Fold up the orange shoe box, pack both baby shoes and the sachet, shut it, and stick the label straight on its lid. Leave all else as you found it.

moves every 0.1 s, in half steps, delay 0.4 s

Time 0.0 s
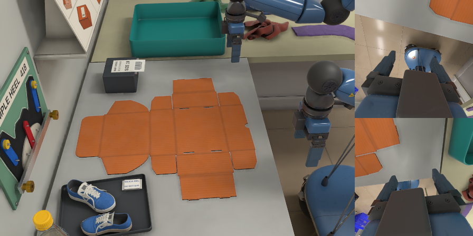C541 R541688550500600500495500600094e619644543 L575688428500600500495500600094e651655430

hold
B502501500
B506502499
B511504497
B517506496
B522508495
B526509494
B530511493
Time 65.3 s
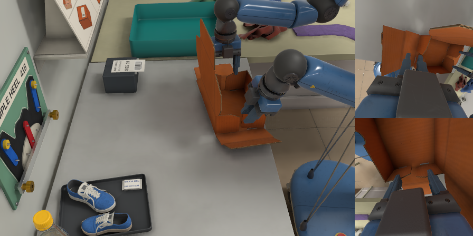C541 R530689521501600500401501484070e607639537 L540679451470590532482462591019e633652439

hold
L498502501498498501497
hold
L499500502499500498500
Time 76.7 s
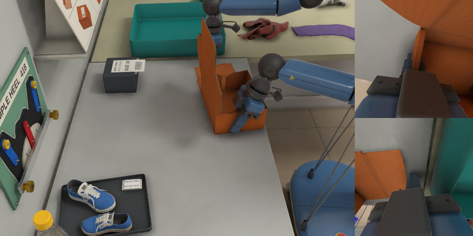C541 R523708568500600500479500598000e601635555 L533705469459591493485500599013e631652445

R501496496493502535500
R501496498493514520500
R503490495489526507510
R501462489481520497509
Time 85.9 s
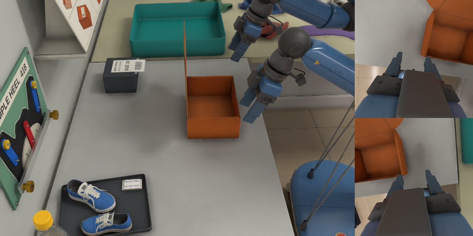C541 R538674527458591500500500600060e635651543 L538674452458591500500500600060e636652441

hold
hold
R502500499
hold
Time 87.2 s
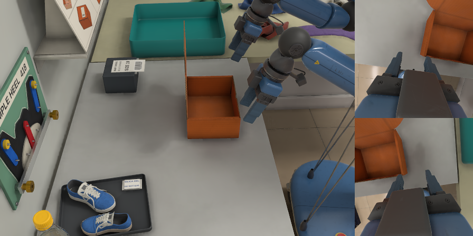C541 R538674527458591500500500600060e635651543 L539674452458591500500500600060e636652441

B500542448
B500548441
B501552435
B501554431
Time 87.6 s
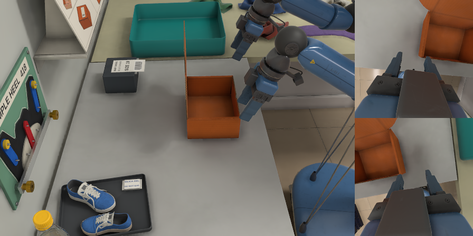C541 R540674529458591502506500600060e638651538 L536674455458591503506500600060e632652436

B501554430
B501554431
B501552433
B501549438
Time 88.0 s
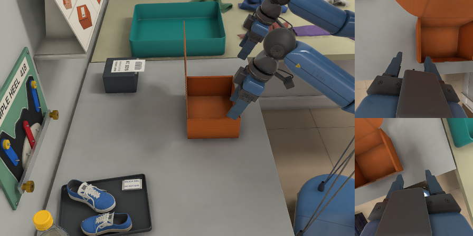C541 R547674530459591510523500597060e645651522 L529674457460591510524500597060e621652423

B500544445
B500537453
B500529462
B499521473
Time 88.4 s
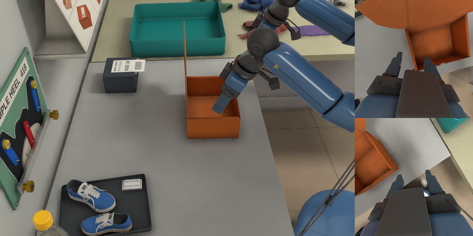C541 R554674531462591518543500590060e648651503 L521674464463591519544500590060e604652411

B499511485
L503498503501500502500
hold
hold
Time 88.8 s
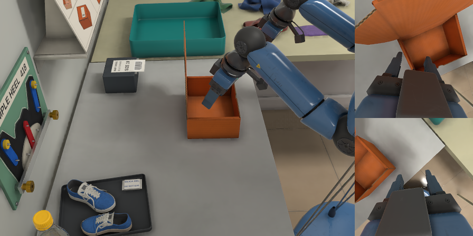C541 R559674531465591524556500583060e648651490 L516674469466591524556499583060e590652405

hold
hold
hold
hold
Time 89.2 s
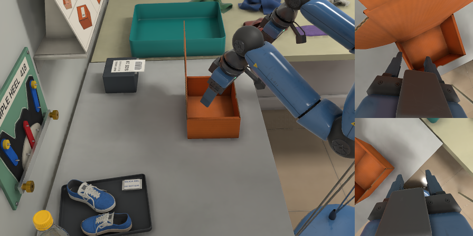C541 R560674531466591525558500581060e648651487 L516674471466591525559500581060e589652404

hold
hold
L506504459500484500500
L511508416500468500500
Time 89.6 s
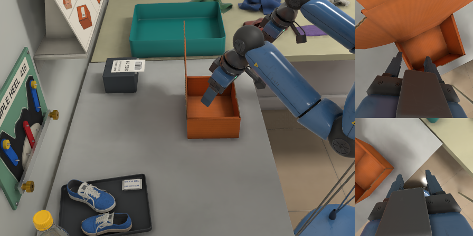C541 R560674531466591525558500581060e648651487 L516674471466591525559500581060e589652404

L512510398500462500500
L513510399499462498500
L513510401498460499500
L511512406498460499507
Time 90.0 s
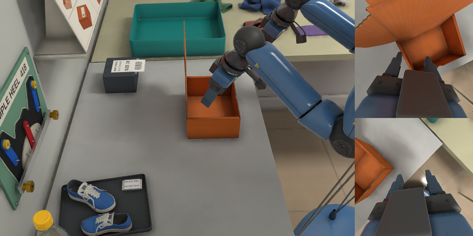C541 R560674532466591524558500581060e648651487 L517675468465591523555500584060e590652402

L502510415498462501500
L488508424498466501500
L460506434499480498500
L430506444499496498500
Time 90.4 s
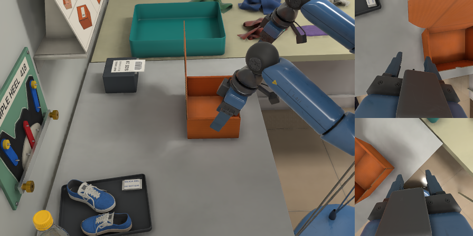C541 R560674531466591525558500581060e648651487 L520677445460591512528499596060e602652393

L405504461498506501500
L391502479498512501500
L388502484500514500500
L391504479501512502500
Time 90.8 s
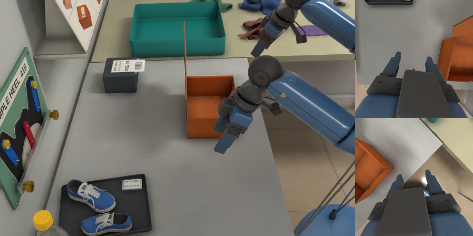C541 R560674531466591525558500581060e648651487 L516679429459591503506500600067e607652392

L394508474501514502500
L395510470498514501500
L396510467498514501500
L396510465501514502500
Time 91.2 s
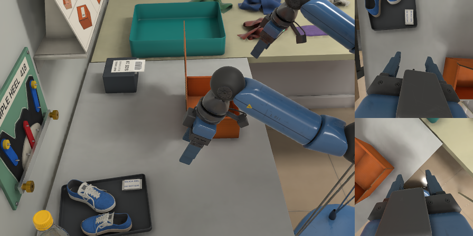C541 R560674532466591525558500581060e648651487 L494680422460592505512500599067e590653399

L396512465501514502500
L396512467500514500500
L396512467500514500500
L403510468501512502500
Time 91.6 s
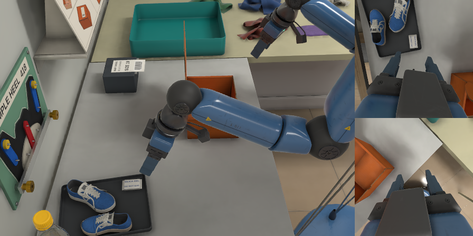C541 R560674531466591525558500581060e648651487 L471682415461592509522500598067e571649401

L439504481
L480500495498502501500
hold
hold
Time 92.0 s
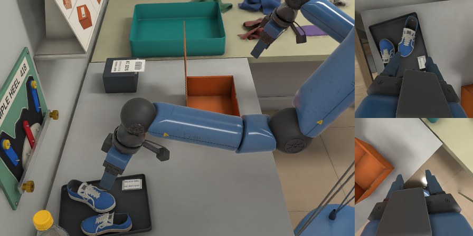C541 R560674531466591525558500581060e648651487 L448685407462592513532500595067e550641399

hold
hold
L486532508
L473560515500498500500
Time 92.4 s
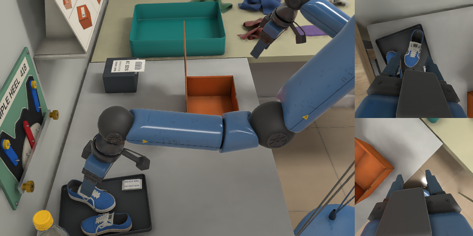C541 R560674531466591525558500581060e648651487 L440686404462591514535500594067e542636397

L473560515
L478550510
L483538506
L489526505
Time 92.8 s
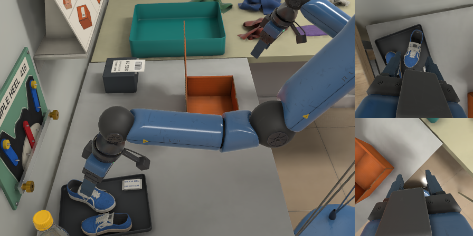C541 R560674531466591525558500581060e648651487 L440686405462591514535500594067e541636398

L494514502
hold
hold
L502498499500500500496
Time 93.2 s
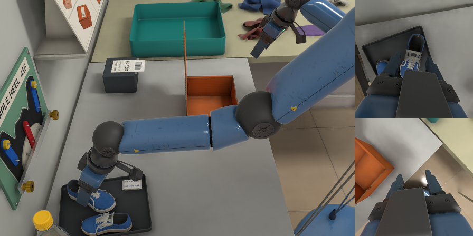C541 R560674532466591525558500581060e648651487 L434700408462592514534500594067e535630399

hold
L500500500
hold
L500500500500500500496
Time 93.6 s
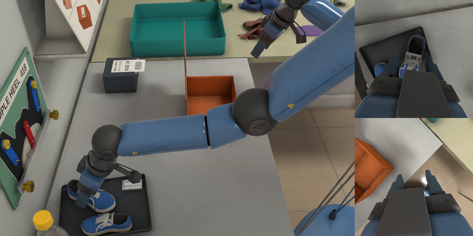C541 R560674531466591525558500581060e648651487 L433702408462591514534500594067e533629399

hold
L500498500500500500496
hold
L500498500501500502496
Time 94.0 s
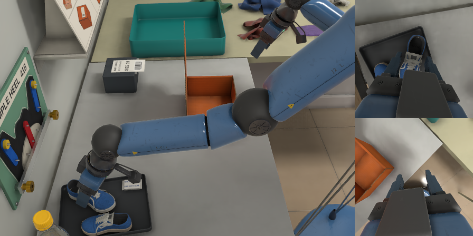C541 R560674531466591525558500581060e648651487 L433702408462591514534500594059e533629399

hold
L502500499502500499496
hold
L500500500500500500496
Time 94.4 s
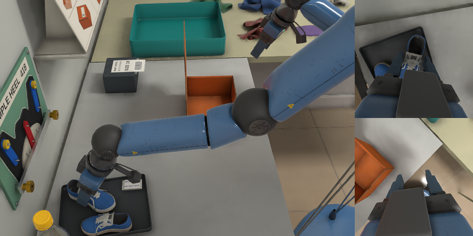C541 R560674531466591525558500581060e648651487 L433702408462591514534500594051e533629399

hold
L501500502500500500496
hold
L502500499500500500496
